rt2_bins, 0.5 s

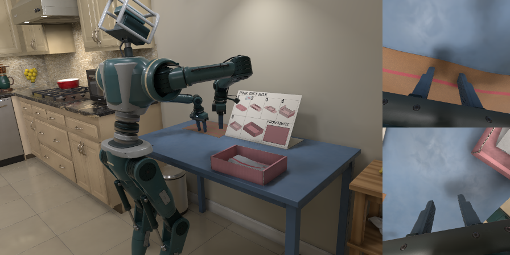R 414 -194 949, 0 5 -100, -70 -71 -3, 44. L 608 147 815, 15 0 -99, 0 100 0, 44. Base. Camera -702 -1204 1374, 64 72 -28, 73 -68 -7

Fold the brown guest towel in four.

0 128 128 128 128 128 128 154 96 135 128 128 128 128 152 128 128 128
